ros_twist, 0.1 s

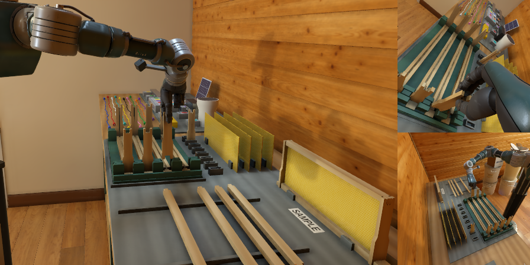R 211 -496 1069, 2 0 -100, 76 65 2, 4, tips 14 35 124, 23 54 125, 5 55 125, -10 43 56, -22 42 51. Base. Camera -745 -1116 1323, 85 46 -25, 48 -88 3

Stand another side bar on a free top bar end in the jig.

twist: {linear: {x: 0.002, y: 0.002, z: -0.046}, angular: {x: 0.00, y: 0.00, z: 0.00}}
gripper: {position: 0.000}
thumb: {thumb_x: 0.000, thumb_y: 0.000, thumb_z: 0.000}
index: {index_x: 0.000, index_y: 0.000, index_z: 0.000}
middle: {middle_x: 0.000, middle_y: 0.000, middle_z: 0.000}
ring: {ring_x: 0.000, ring_y: 0.000, ring_z: 0.000}
little: {little_x: 0.000, little_y: 0.000, little_z: 0.000}
cmd_vel: {linear: {x: 0.000, y: 0.000}, angular: {z: 0.00}}
